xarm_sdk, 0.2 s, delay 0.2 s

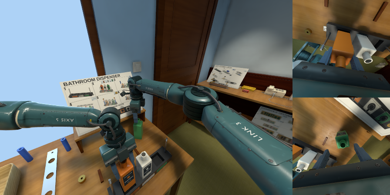R 593 -8 181, 1 -1 -100, 97 -24 1, 78. L 329 47 146, -23 -15 -96, 52 -85 1, 52. Base. Camera 120 -10 546, 88 -9 -46, -11 -99 0
right.set_servo_cartesian([593.0, -8.1, 181.4, 179.5, 0.5, 76.1])
right.set_gripper_position(601)
left.set_servo_cartesian([328.5, 47.2, 145.8, 179.6, 15.7, 31.5])
left.set_gripper_position(400)
base.move(0.0, 0.0, 0.0)

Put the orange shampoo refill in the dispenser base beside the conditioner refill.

right.set_servo_cartesian([592.9, -8.1, 181.5, 179.5, 0.5, 76.1])
left.set_servo_cartesian([327.0, 46.7, 136.1, 179.6, 15.7, 31.5])
left.set_gripper_position(323)
base.move(-0.1, -0.1, 0.0)
